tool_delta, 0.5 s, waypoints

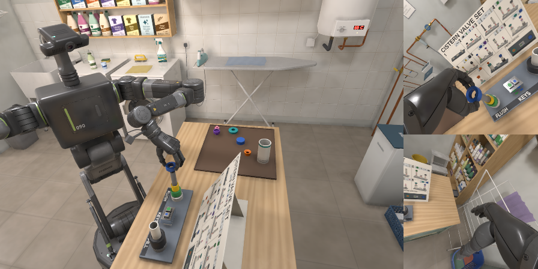R -464 335 314, 0 100 0, 59 0 -81, 96, tips 15 -12 123, 21 106 124, 4 106 125, -13 107 122, -28 104 102. L -156 598 659, 0 100 0, -95 0 33, 37, tips 15 -20 124, 24 -72 125, 6 -72 125, -10 -42 56, -22 -42 51. Base. Camera 1654, -3 57 82, 100 6 0

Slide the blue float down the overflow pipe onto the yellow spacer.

R500500500500500500500 L501499533500498500485t501484497i500508498m500508498r500500500l500500500 B500500500
